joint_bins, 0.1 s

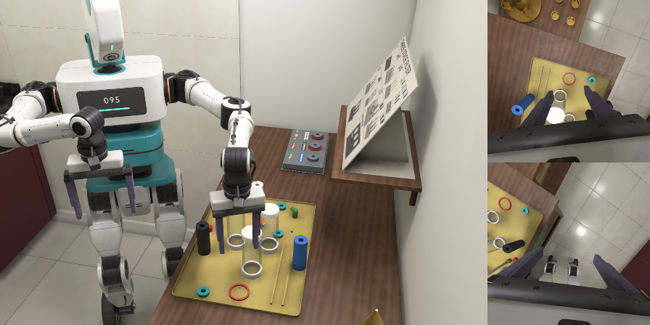R joints 95 7 -75 70 -91 106 -117, 508 -15 252, 0 0 -100, 0 -100 0, 128. L joints 93 27 -85 39 86 -96 14, 631 317 182, 0 0 -100, 3 -100 0, 78. Torso joints 390. Base. Camera 1506 185 985, -84 14 -53, 18 98 -1

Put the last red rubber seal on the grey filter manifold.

128 128 128 128 128 128 128 255 123 129 128 131 127 133 129 155 128 128 128 128
